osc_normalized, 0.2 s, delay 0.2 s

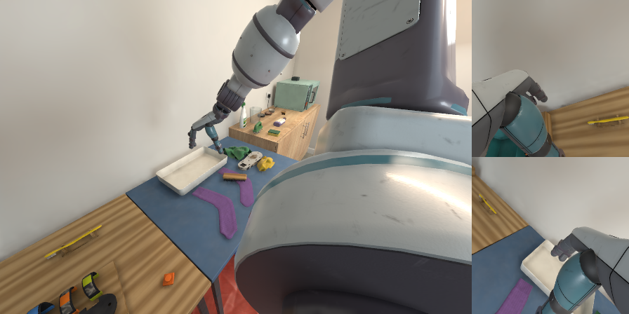R 490 -591 330, 0 0 -100, 100 0 0, 119, tips 21 -14 152, 30 130 154, 6 130 155. L 806 -44 419, 0 1 -100, -100 1 0, 83, tips 22 13 152, 22 -126 154, 8 -54 94. Base. Head -69 34. Camera 149 -82 680, 30 -77 -56, -93 -37 0

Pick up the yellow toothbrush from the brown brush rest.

[0.000, 0.000, 0.000, 0.000, 0.000, 0.000, -1.00, 0.000, 0.000, 0.000, 0.000, 0.000, 0.000, 0.000, 0.000, 0.000, 0.096, -0.031, -0.280, 0.057, -0.006, -0.057, -0.01, -0.005, -0.043, 0.001, -0.006, 0.039, -0.002, 0.000, 0.000, 0.000, 0.000, 0.000, 0.000, 0.000, 0.000]
